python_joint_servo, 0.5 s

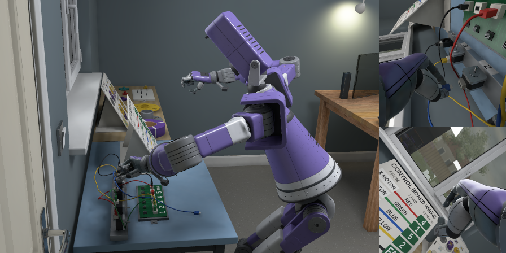R joints 90 115 -69 123 20 3 55, 468 -424 334, 71 -7 -70, 65 44 62, 14, tips 17 27 106, 17 67 108, 7 43 74, -10 40 66. L joints 109 54 -114 115 -12 -43 32, 585 170 115, 81 32 -50, -37 93 0, 2, tips 14 -36 124, 17 -60 125, 7 -45 63, -10 -43 56. Torso joints 401. Base. Camera 0 1576 843, 20 -92 -32, -97 -22 3
right.servo_j([1.563, 2.014, -1.209, 2.149, 0.353, 0.052, 0.952])
right.gripper.move(0.014)
right.move_thumb(0.017, 0.027, 0.106)
right.move_index(0.017, 0.067, 0.108)
right.move_middle(0.007, 0.043, 0.074)
right.move_ring(-0.010, 0.040, 0.066)
left.servo_j([1.904, 0.951, -1.984, 2.012, -0.211, -0.745, 0.554])
left.gripper.move(0.002)
left.move_thumb(0.014, -0.036, 0.124)
left.move_index(0.017, -0.060, 0.125)
left.move_middle(0.007, -0.045, 0.063)
left.move_ring(-0.010, -0.043, 0.056)
torso.move(0.401)
base.move(0.000, 0.000, 0.000)

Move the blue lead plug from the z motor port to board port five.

right.move_thumb(0.017, 0.026, 0.107)
right.move_index(0.017, 0.068, 0.107)
right.move_ring(-0.010, 0.041, 0.066)
left.servo_j([1.921, 0.956, -1.984, 2.023, -0.184, -0.747, 0.537])
left.gripper.move(0.000)
left.move_thumb(0.019, -0.064, 0.112)
left.move_index(0.020, -0.032, 0.113)
left.move_middle(0.007, -0.045, 0.062)
